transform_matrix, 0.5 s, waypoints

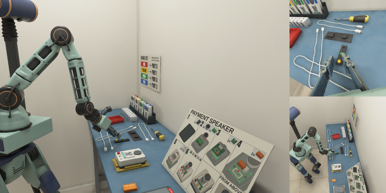R 391 331 870, 25 65 -72, 93 -36 0, 29. Base. Camera 898 -672 1348, -30 93 -22, 95 31 0
matrix: 0.258 0.934 0.249 0.391 0.673 -0.358 0.647 0.331 0.693 0.001 -0.721 0.870; gripper: 0.029
base: 0.000 0.000 0.000

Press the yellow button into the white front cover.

matrix: 0.259 0.933 0.248 0.391 0.673 -0.359 0.647 0.331 0.693 0.000 -0.721 0.855
